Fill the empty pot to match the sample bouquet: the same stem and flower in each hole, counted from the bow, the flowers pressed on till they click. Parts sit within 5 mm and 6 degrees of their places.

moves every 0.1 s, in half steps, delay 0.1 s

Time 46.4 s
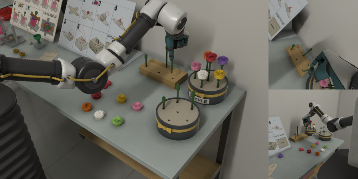C538 R527646482500600500524500597002t515532624i517554626m507544565r490541558l479540553e458625422

R453460393499468502500
R460462391499466502500
R470464390499468502500
R479464389500468503500
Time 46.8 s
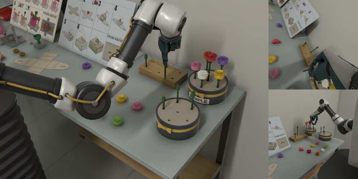C538 R519638461501600500504500600003t515532624i517554626m507545564r490541558l478541552e462627398

R488462386500466503500
R498462386500468503500
R507470387500470503500t502509498i501492498r500501499
R515486390499470502500
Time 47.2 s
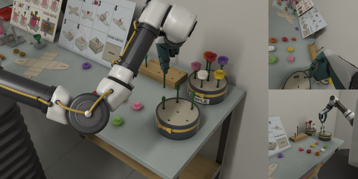C538 R517631439501600500481500598003t515532624i517554626m507545564r490541558l478541552e465616374

R514516414500474500500
R508556451500480500500
R501574481500488500500
R497566498500494500500
